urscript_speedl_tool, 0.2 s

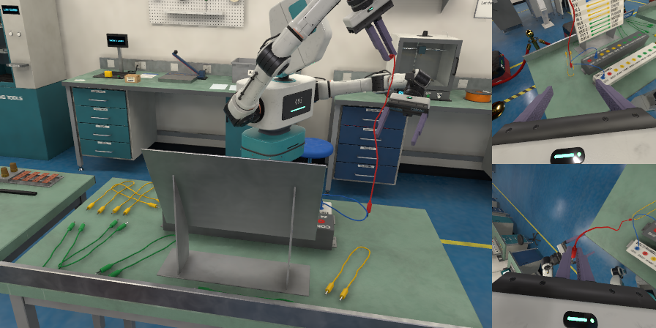R 428 152 1215, 59 80 9, -78 60 -17, 13. L 516 430 1273, -44 64 -63, -82 -1 57, 108. Base. Camera 725, 1 39 92, 100 -3 0

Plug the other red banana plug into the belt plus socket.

speedl(in_tool([0.000, 0.000, 0.000, 0.00, 0.00, 0.00]), a=5) # right
rq_move(254) # right
speedl(in_tool([0.000, 0.000, 0.000, 0.00, 0.00, 0.00]), a=5) # left
rq_move(39) # left
set_base([0.000, 0.000, 0.00])
